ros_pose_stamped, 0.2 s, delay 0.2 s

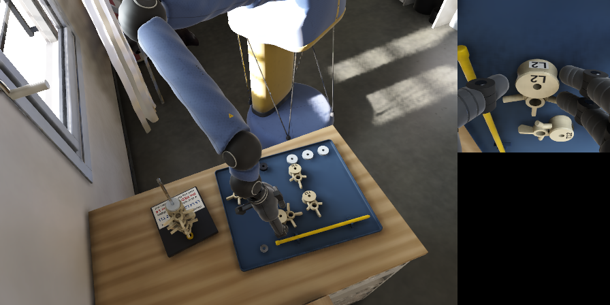R 521 -825 35, 21 27 -94, -79 62 0, 52, tips 0 -38 176, 15 36 178, -15 37 178. Base. Camera 742 -1154 935, -46 37 -81, 74 67 -11
pose: {position: {x: 0.5208, y: -0.8247, z: 0.0354}, orientation: {x: -0.431, y: 0.885, z: 0.077, w: 0.158}}
gripper: {position: 0.0521}
thumb: {thumb_x: 0.0000, thumb_y: -0.0382, thumb_z: 0.1763}
index: {index_x: 0.0152, index_y: 0.0363, index_z: 0.1781}
middle: {middle_x: -0.0152, middle_y: 0.0366, middle_z: 0.1779}
base: {forward: 0.0000, left: 0.0000, turn_left: 0.000}

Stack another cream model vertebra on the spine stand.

pose: {position: {x: 0.5211, y: -0.8249, z: 0.0322}, orientation: {x: -0.431, y: 0.885, z: 0.075, w: 0.158}}
gripper: {position: 0.0446}
thumb: {thumb_x: 0.0000, thumb_y: -0.0342, thumb_z: 0.1763}
index: {index_x: 0.0152, index_y: 0.0318, index_z: 0.1781}
middle: {middle_x: -0.0152, middle_y: 0.0321, middle_z: 0.1779}
